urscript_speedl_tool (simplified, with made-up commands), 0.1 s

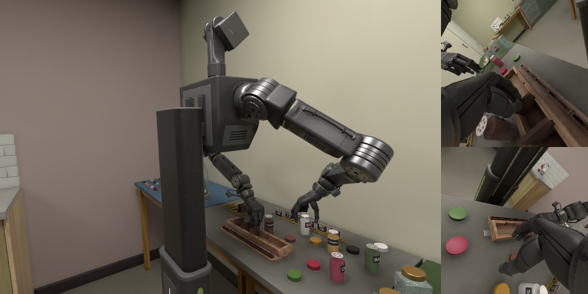R 314 389 881, 0 100 0, -97 0 23, 58, tips 13 4 105, 20 74 106, 5 75 105, -8 34 56, -18 33 50. L 133 452 997, 6 99 -8, -50 10 86, 1, tips 13 -34 102, 19 -48 104, 5 -48 104, -8 -34 55, -18 -33 49. Base. Camera 1341, 0 11 99, 100 3 0

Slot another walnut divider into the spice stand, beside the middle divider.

right: speedl(in_tool([0.000, 0.000, 0.000, 0.00, 0.00, 0.00]), a=5)
right: rq_move(71)
right: set_thumb([0.000, 0.000, 0.000])
right: set_index([0.000, 0.000, 0.000])
right: set_middle([0.000, 0.000, 0.000])
right: set_ring([0.000, 0.000, 0.000])
right: set_little([0.000, 0.000, 0.000])
left: speedl(in_tool([-0.110, 0.199, -0.056, -0.08, 0.03, 0.00]), a=5)
left: rq_move(216)
left: set_thumb([-0.004, 0.008, 0.013])
left: set_index([0.000, 0.000, 0.000])
left: set_middle([0.000, 0.000, 0.000])
left: set_ring([-0.003, 0.010, 0.003])
left: set_little([-0.004, -0.011, 0.004])
set_base([0.000, 0.000, 0.00])
